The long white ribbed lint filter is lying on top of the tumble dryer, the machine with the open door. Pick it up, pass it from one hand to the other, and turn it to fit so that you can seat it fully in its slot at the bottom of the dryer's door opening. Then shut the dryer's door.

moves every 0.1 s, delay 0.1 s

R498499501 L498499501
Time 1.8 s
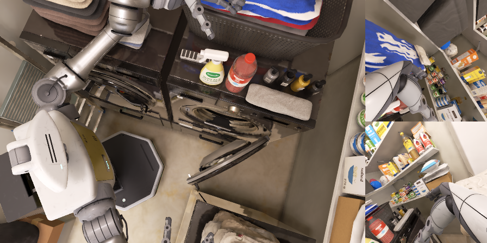C579 R503686212535534587594486468104t509490633i525612635m507613635r489613631e471738121 L523636340575518437441475423103t509510633i525388635m507387635r489387631e452702384

Li499500500m500502500
Li497500500m499521498r499511501
R498499500 Li494500500m498547484r499545493
Li493500500m500557458r500562468
Lm502539455r501551444
Lm502515470r502522452
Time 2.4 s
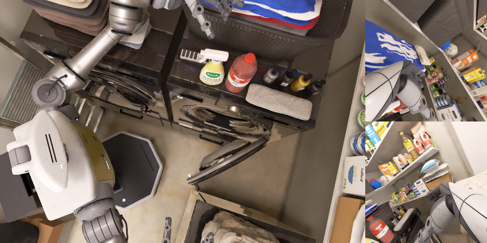C579 R503686212535534587594486468104t509490633i525612635m507613635r489613631e471738121 L523636340575518437441475423081t509510633i519388634m505438615r487435620e452702384

Lm501503488
Lm500501493r500499492
Lm500500495
Ri499500500m500498500
Ri497500500m499479498r500489501
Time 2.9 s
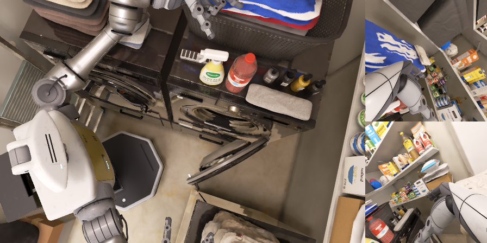C579 R503686212535534587594486468104t509490633i525612635m507613635r489613631e471738121 L523636340575518437441475423072t509510633i517389635m507453581r489456571e452702384

Ri494500500m498453484r499455493
Ri493500499m500443458r499438468
Rm501461455r500450443
Rm502485470r500479452
Rm501497488r501496479
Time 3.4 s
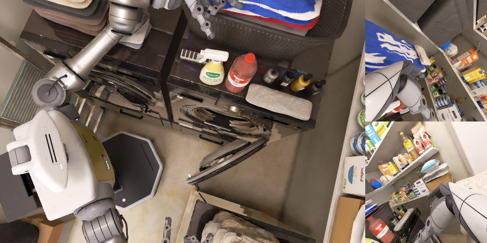C579 R503686212535534587594486468075t509490633i517612634m506550596r488547596e471738121 L523636340575518437441475423072t509510633i517389635m507453580r489456571e452702384

Rm500499493r501500493
Rm500500495r501500497
hold
R498494501e500495500 L498494500e500496500
R498486501e500487500 L498486500e500488500
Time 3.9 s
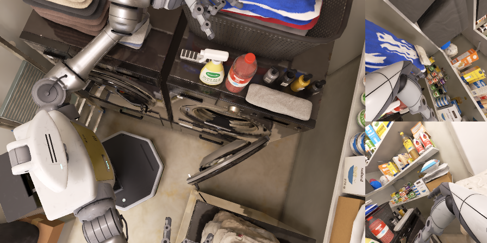C579 R503686212535534587594486468073t509490633i517612634m507547580r489543572e471738121 L523636340575518437441475423072t509510633i517389635m507453580r489456571e452702384

R498480500e500481500 L497480501e500482500
R497481500e500483500 L497481501e500483500
R498487501e500489500 L497488501e501489500
hold
hold
